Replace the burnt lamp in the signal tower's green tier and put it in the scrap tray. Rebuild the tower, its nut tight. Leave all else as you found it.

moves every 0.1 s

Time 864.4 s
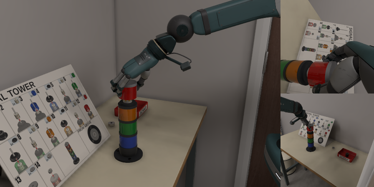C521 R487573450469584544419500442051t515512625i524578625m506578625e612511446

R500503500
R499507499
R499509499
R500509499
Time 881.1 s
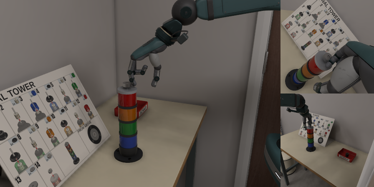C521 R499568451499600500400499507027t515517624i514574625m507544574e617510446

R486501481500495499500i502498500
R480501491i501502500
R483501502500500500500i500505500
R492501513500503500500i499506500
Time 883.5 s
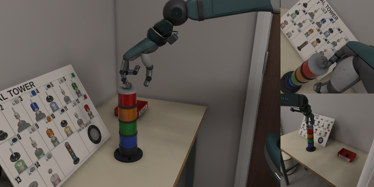C521 R494568454500600500400500510029t515517624i514577625m506544574e611511447

R512499499
R516499495500499500500
R515499487500497500500i501497500
R507500481500496500500
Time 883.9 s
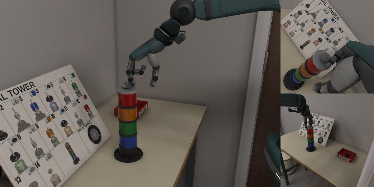C521 R499568452500600500400500508027t515517624i514573625m506544574e616510446

R496501479500495500500i501501501
R486501483i501503501
R480500491500498500500i500505501
R483501502500500500500
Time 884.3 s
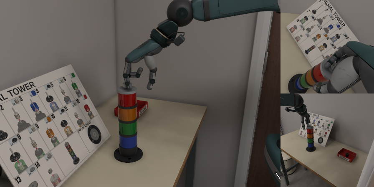C521 R495568446500600500400500503027t515517624i516574626m506544574e612511446

R491500513500503500500i499504500
R499500520500505500500i499503500
R505500524500505500500i498502499
R511500521500504500500
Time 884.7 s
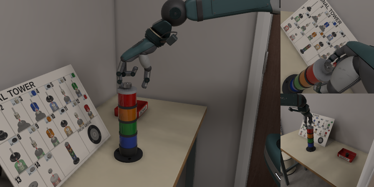C521 R492568450500600500400500507033t515517624i517585626m506544574e610511447

R517500511i498491499
R518499498500500500500i499490500
R516500489500498500500i501489500
R508500482500496500500i502490500
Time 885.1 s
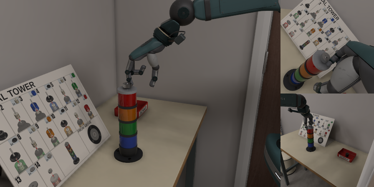C521 R498568453500600500400500509030t515517624i513580625m506544574e616510446

R496500477500495499500
R486501481500496499500i501500500
R481501491i500504500
R484500502500500500500i500505501
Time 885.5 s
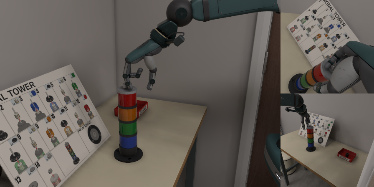C521 R495568446500600500400500503026t515517624i515573625m506544574e612511446

R491500513500503500500i500506501
R499500520500504501500
R504500524500505501500i498504500
R510500525500505500500i498497499
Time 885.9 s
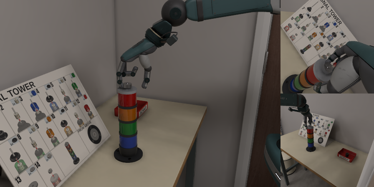C521 R492568451500600500400500507033t515517624i517586626m506544574e610511447

R515500520500504500500i498491499
R518500506i499491499
R519500491500498500500
R511500480500496499500i500499500
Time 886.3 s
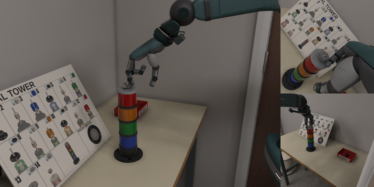C521 R499569454499600500400499509029t515517624i515577625m506544574e617510446

R497499474500494499500
R484501478500495500500
R478501488500497500500i501503501
R480501501500500500500i500505501
